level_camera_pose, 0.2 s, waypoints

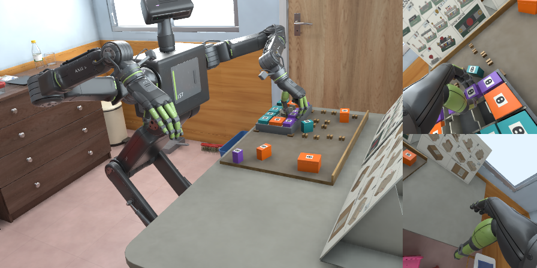R -145 407 964, 0 100 0, 80 0 -60, 96, tips 15 -12 123, 21 106 124, 4 106 125, -13 107 122, -28 104 102. L 295 592 1428, -3 100 1, -85 -3 53, 25, tips 15 -27 124, 23 -67 125, 6 -67 125, -10 -43 56, -22 -41 51. Camera 658, -4 41 91, 100 10 0
R464602491500600500580500440096t500500500i500500500m500500500r500500500l500500500 L574648607497600501415497553025t500500500i500500500m500500500r500500500l500500500

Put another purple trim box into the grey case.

L574650607497600501415497553010t501492498i500504499m500504498
